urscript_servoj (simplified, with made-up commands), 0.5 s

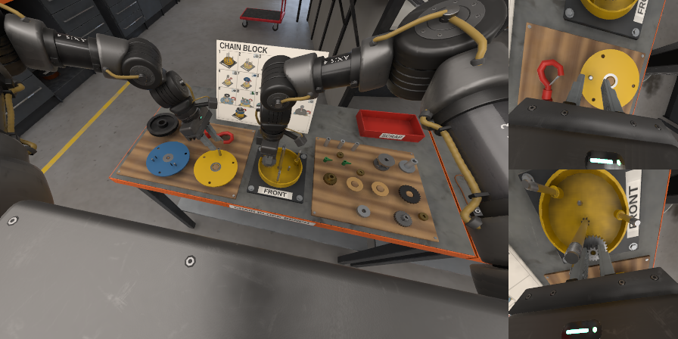R joints 102 -7 -115 89 -64 12 98, 478 31 77, 0 0 -100, -100 2 0, 19. L joints 107 45 -124 112 -44 13 -114, 486 228 103, -1 -41 -91, -100 3 0, 32. Torso joints 796. Base. Camera 118 14 588, 51 10 -86, 19 -98 0
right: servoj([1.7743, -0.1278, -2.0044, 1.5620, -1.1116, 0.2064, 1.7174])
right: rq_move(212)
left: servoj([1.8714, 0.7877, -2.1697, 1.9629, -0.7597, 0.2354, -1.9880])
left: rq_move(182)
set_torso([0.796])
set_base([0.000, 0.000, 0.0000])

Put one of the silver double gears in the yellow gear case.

right: servoj([1.7653, -0.1278, -2.0084, 1.5604, -1.1083, 0.1961, 1.7160])
right: rq_move(235)
